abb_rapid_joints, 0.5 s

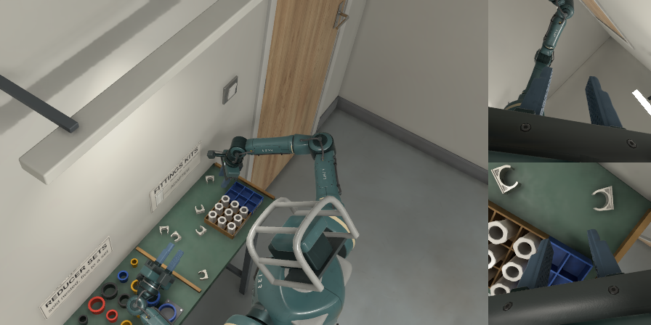R joints 100 60 -119 86 -81 57 158, 526 -369 89, 20 12 -97, 70 -71 6, 43. L joints 15 4 -5 89 -67 82 -140, 444 30 200, -1 -94 34, 47 29 83, 42. Torso joints 476. Base. Camera -111 683 1764, 29 -55 -78, -83 -55 8
T_ROB_R: MoveAbsJ [100.2,60.3,-119.3,86.4,-81.2,56.6,157.9], vmax, fine, tool0;
T_ROB_R: g_MoveTo 42.8;
T_ROB_L: MoveAbsJ [15.3,3.8,-4.6,89.0,-66.8,81.5,-140.1], vmax, fine, tool0;
T_ROB_L: g_MoveTo 41.9;
Set_torso [475.6];
Set_base [0.0,0.0,0.0];

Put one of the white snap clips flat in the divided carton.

T_ROB_R: MoveAbsJ [93.8,51.9,-115.6,67.1,-72.9,55.3,160.5], vmax, fine, tool0;
Set_base [-0.1,-0.1,0.0];
